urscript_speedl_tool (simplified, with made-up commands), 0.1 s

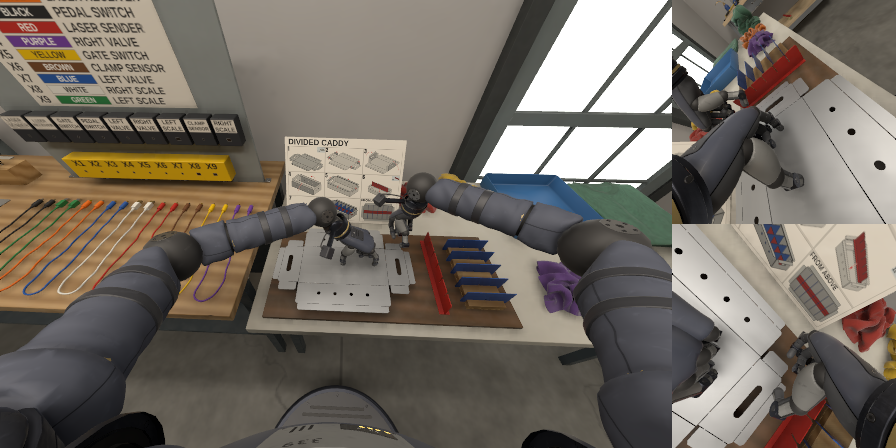R 195 564 436, 6 88 -46, -12 47 88, 34, tips 15 13 109, 15 80 111, 6 43 74, -10 40 66, -22 39 60. L 70 576 372, 0 100 0, -100 0 4, 53, tips 15 0 124, 15 -92 125, 6 -44 75, -10 -40 66, -21 -39 60. Base. Camera 1393, 0 74 68, 100 0 0

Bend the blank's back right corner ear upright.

right: speedl(in_tool([0.002, 0.020, 0.036, 0.00, 0.00, 0.00]), a=5)
right: rq_move(166)
right: set_thumb([0.000, 0.000, 0.000])
right: set_index([0.000, 0.000, 0.000])
right: set_middle([0.000, 0.000, 0.000])
right: set_ring([0.000, 0.000, 0.000])
right: set_little([0.000, 0.000, 0.000])
left: speedl(in_tool([-0.002, 0.002, 0.048, 0.00, 0.00, 0.00]), a=5)
left: rq_move(114)
left: set_thumb([0.000, 0.000, 0.000])
left: set_index([0.000, 0.000, 0.000])
left: set_middle([0.000, 0.000, 0.000])
left: set_ring([0.000, 0.000, 0.000])
left: set_little([0.000, 0.000, 0.000])
set_base([0.000, 0.000, 0.00])
